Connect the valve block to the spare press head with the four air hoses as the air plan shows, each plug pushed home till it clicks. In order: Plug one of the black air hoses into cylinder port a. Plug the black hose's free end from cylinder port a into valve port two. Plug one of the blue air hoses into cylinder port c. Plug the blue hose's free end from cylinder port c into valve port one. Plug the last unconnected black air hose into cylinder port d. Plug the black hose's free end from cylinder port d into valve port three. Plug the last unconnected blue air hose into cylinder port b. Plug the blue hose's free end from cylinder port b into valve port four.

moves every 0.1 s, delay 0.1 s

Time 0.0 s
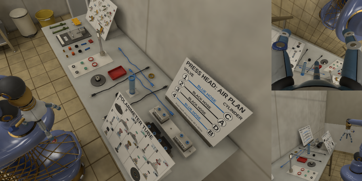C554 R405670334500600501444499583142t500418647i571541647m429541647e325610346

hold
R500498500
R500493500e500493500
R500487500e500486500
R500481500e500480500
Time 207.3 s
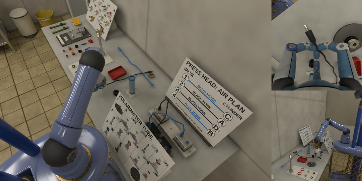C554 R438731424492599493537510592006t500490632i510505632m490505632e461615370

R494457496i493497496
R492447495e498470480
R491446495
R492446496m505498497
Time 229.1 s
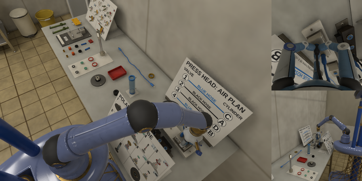C554 R570721332500600500410500544009t500487631i511507631m490506631e507612311

R499499497
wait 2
R499502497
R499504497t500511493i485491488m516491488
Rt500504498i494497497m506497497
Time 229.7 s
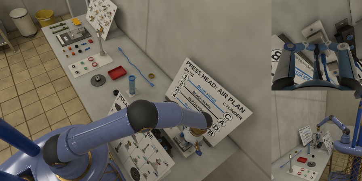C554 R570721332500600500410500544009t500487631i511507631m489506631e507611311

R499501497t500499500i500500501m500500501
R499491497t500498500i501501500m499501500e496494503
R499480498t500498500i502501500m499501500
R499470499t500498499i503501499m499501498
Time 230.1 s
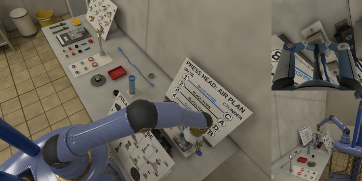C554 R570720332500600500410500544012t500486632i511507632m487507633e506611312

R500466499t500494500i506503500m496502498
R500464500t500489501i510506501m490505500
R500464500t500485502i514508501m485509500
R500476500t500484506i516509508m480511508
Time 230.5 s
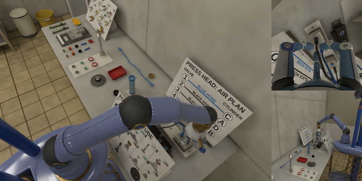C554 R570706331500600500410500544023t500480632i517510632m483510632e502604311

Rt500485510i514508510m486508510
Rm492505509
hold
Rt500498502
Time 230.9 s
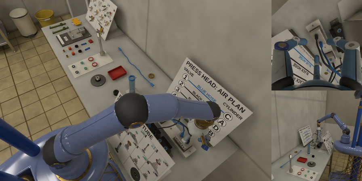C554 R570700331500600500410500544063t500461641i534519641m465520641e500601310

Rt500497502
Rt500500499
R502499498t500503497i498499497m503498497
R513497490t500507492i496498494m505497494
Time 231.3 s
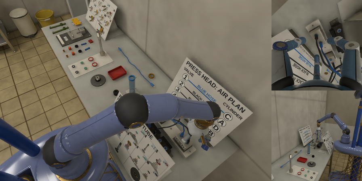C554 R570700331500600500410500544065t500459644i535520642m465521642e500601310

R524493482t500507491i494496491m506496491
R524483479t500510492i491494493m509495493
R517470482i490494496m510494496
R506453487i491495498m509495498
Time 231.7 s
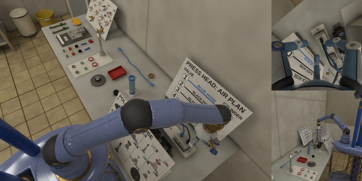C554 R578697325499600500410499544049t500468634i528516634m472516634e504605308

R497442491500503499500t500503500i495497499m505497499
R491438495500511500500t500503500i497498500m503498500
R486440500499520501500t500504500
R475453516499527501500t500504500
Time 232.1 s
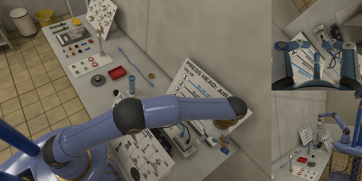C554 R578674321501600501413500550033t500474633i520511632m480512633e499599305

R463468532500530501500t500503500i499500500
R455476542500530501500
R453479545500531501500
R453480546500531501500
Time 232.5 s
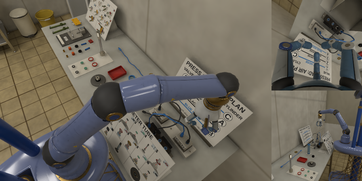C554 R564658332501600500441500581028t500478633i519511633m481511633e485587310

R453482547500531501500
R454492547500530501500
R455503549500531501500
R457512551500531501500
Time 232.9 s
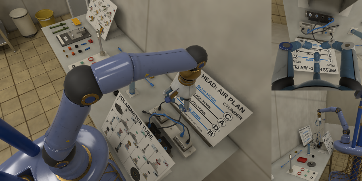C554 R544651351501600500482500598028t500478633i519511633m481511633e471579316

R457516552500531501500
R457517551500531501500
R458519548500530500500
R467529538498525495500
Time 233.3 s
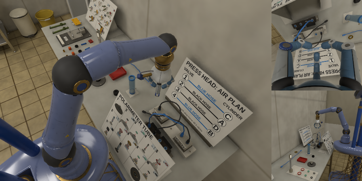C554 R525657372500600499528501596028t500478633i519511633m481511633e464578322

R476540526494519490500
R483553516490511485500
R487563511487504481500
R489567508485500480500
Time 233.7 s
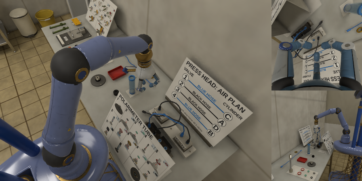C554 R514674384513599489554502584028t500478633i519511633m481511633e460580332

R492567507484500480500e486532557
R499567504484500479500
R506566501485499479500
R511558499487499483500
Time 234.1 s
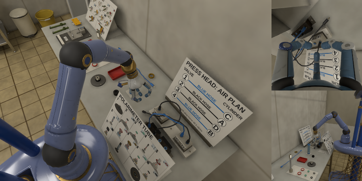C554 R512702386540586467556505583028t500478633i519511633m481511633e455594355

R511549497490499487500
R507535498495499492500
R503525498
R501512499
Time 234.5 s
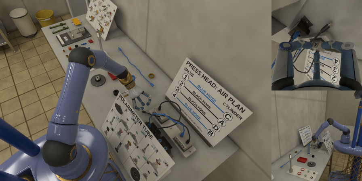C554 R516722385555571457556506582028t500478633i519511633m481511633e451614372

R501504499500500500500
hold
hold
R505505495505510505500t500501500i499499500m501500500
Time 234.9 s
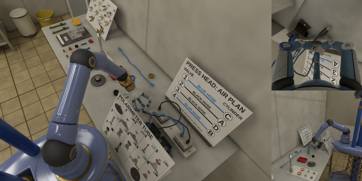C554 R516725385556571456556506582028t500478633i519511633m481511633e451617374

R509511491509518509500t500501499i497498498m503498498
R511513490508518508500t500501500i499500500m501500500
R509511491505512506500
R506510493503506503500
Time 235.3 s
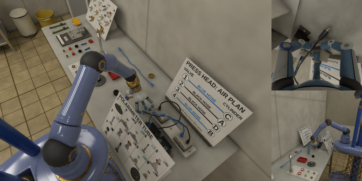C554 R519730382539579453572505569025t500479632i517510632m483510632e461618371

R505509494
R503506496
Rt500502500i498498500m502501501
R502501500500500501500t500505500i496497500m505500501
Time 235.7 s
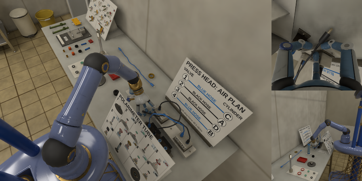C554 R520733380537581454574505567025t500479633i518511633m482508632e464619371

hold
Rt500504500i496497500m505499500
Rt500504500i496498500m505499500
Rt500504500i496498500m505499500
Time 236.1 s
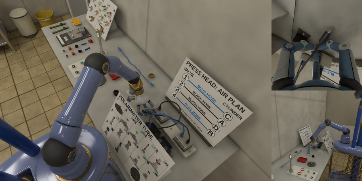C554 R521733380536581454575505566015t500484633i514508633m486506633e465619371

Rt500504500i495498500m505500500
Rt500504500
Rt500505496i492495494m509497494
Rt500511492i486491488m516493488
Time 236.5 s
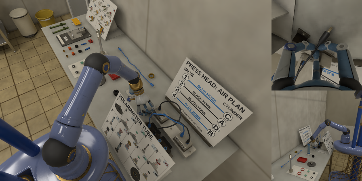C554 R521733380536581454574505567009t500487633i510507634m489505634e465620371

Rt500512492i485490487m517492487
Rt500509495i488492491m513493491
Rt500507496i490494492m510494493
Rt500507497i491494493m509494494
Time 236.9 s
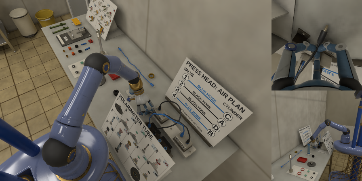C554 R521733380536581454574505567002t500490630i507505631m494504630e465620371

R500499500t500504499i495496497m505496497
R500498500t500504498i494496496m506496496
R500496500t500503499i496496497m505496497
R500492500t500502500i498498498m502498499
R500488500
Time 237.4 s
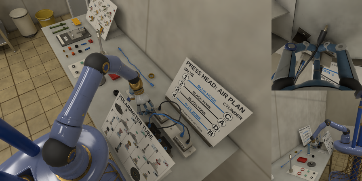C554 R521732380536581453574505567002t500489631i507505632m494505631e465619370

R500484500t500502500
R500484499i498497498
R500490499
hold
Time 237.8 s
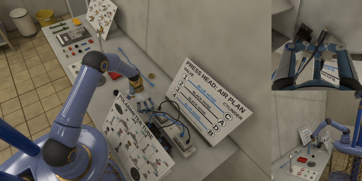C554 R521726380536581454574505567004t500489631i507506632m493505632e464615368

Ri499497498m502498498
R500499500
R500500500t500501500
R500506501
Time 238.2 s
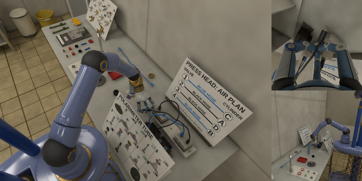C554 R521726380536581453574505567004t500489632i508506632m493506632e464614368

R500513501
R499516501
R499515500m501498499
R499509500t500499500i501499499m499499499
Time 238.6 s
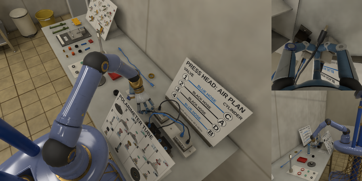C554 R521730380536581453574506567004t500489632i508506632m493506632e464617370

R500503500t500495501i506501500m494502500
Rt500493501i508503500m491504500
Rt500493501i509504501m491504501
Rt500496500i505503501m493504501
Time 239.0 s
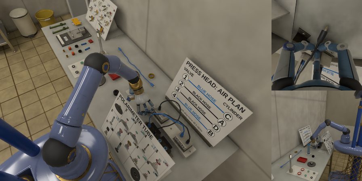C554 R520733380536581453574505567011t500485632i512507632m490506632e464619371

Rm495504501
Rm496504501
hold
R501500501499500499500
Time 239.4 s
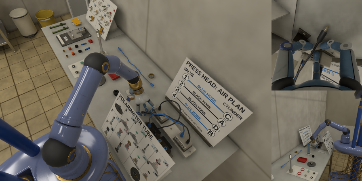C554 R520732380536581453574505567022t500481632i516509633m484508632e464619371

R501500501497500498500m498504501
hold
hold
Rm500505501
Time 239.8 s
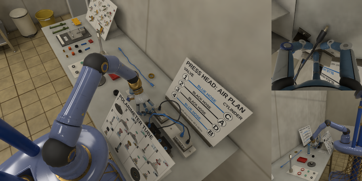C554 R520732380538579452575505566023t500480632i516510633m482508632e463620372

Rt500505500i495497500m504500501
hold
Rm505499500
R500500500t500504500i495497499m506499499
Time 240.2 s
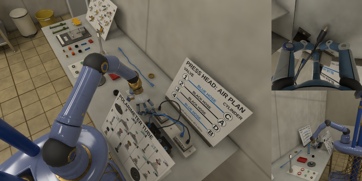C554 R521732380538579452575505566016t500485632i513507633m484507633e463620372

Rt500504500i496498500m506499500
Rt500504500m505499500
Rt500502498i496498497m504498497
Rt500509494i488493491m512493491
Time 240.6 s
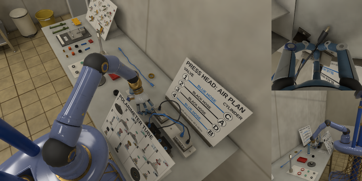C554 R520732380538579451575505566009t500487633i510506634m488507634e463620372

Rt500513490i482489484m518490485
Rt500512492i485491487m515492488
R500499500t500510493i486491489m511493491
R500497500t500509494i487492490m508494493
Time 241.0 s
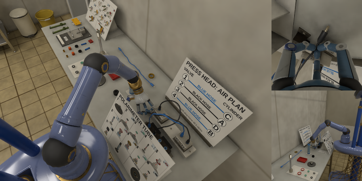C554 R520732380538579451574505566004t500489632i509505632m493505630e463620372

R500494500t500508495i488493491m507494494
R500490500i489493492m506495495
R500486500t500507496i490494493m505495496
R500483500m504496496
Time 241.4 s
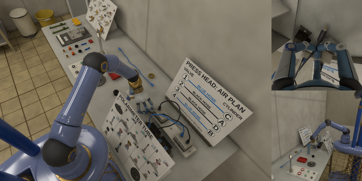C554 R520729380538579451574505567004t500488632i509505633m495505630e463619371

R500487499t500506496i491494493m504496497
R500493500i491494494m503496497
R500498500i492495494
R500500500t500506497m502496498
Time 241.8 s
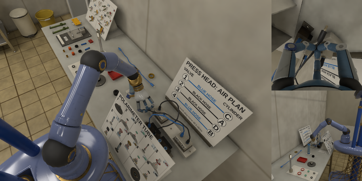C554 R520725380538579452574505567004t500488632i509506633m495505630e462615369

Rt500505497i492495495
R500504500m502497498
R500510500
R500515500i493495495
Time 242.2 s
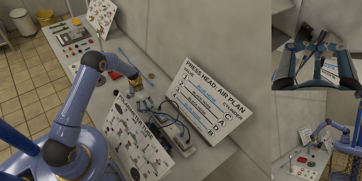C554 R520726380538579451575506566004t500488633i509506633m495506630e462615369

R500517500t500505497m501497498
R500514499t500504498i494496496m500497499
R500506500t500499499i500499498m496500501
R500501500t500495500i506503499m491503502
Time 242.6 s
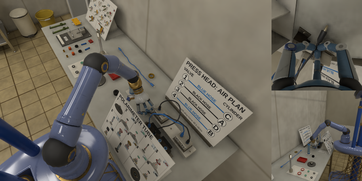C554 R520732380538579451575506566004t500488633i509505633m494506631e463620371

Rt500493500i508504500m489504502
Rt500494500i508504500m489504502
R500500500t500497500i504502500
hold
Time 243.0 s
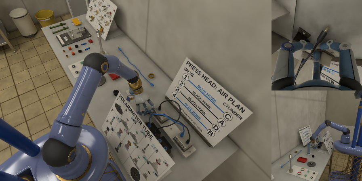C554 R520732380538579451575505566020t500481633i516509632m485508632e463620372

Rm497503501
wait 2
Rm499503501
hold
Rm499504501
hold
Rm500504502
R501501500501500501500
R502501499502500502500m500504502
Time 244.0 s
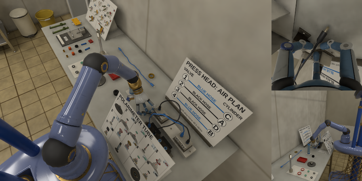C554 R520732380538579451575505566022t500481633i516509632m483509632e463620372

R502501499502499502500t500505500i496498500m505499500
hold
R501501500t500505500m505498500
R501501500500500501500t500504500i496498501m505498500
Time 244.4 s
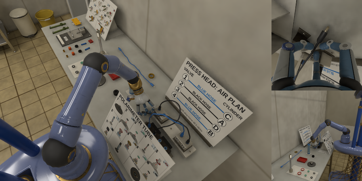C554 R520732380537580454574504567016t500484633i514508632m485507633e464619371

Rt500504500i496498501m505498500
R500500500t500504500i496498500
Rt500506496i492495494m510496494
Rt500512491i485491487m518491486
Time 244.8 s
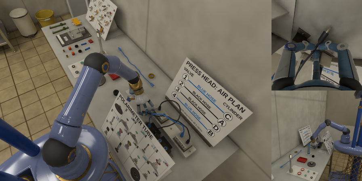C554 R521733380537581454574505567010t500487634i511507634m487506634e464619371

Rt500513491i485491487
Rt500510493i488492490m513493490
R500499500t500509494i489493492m511494492
R500497500t500508495i490494493m510494493
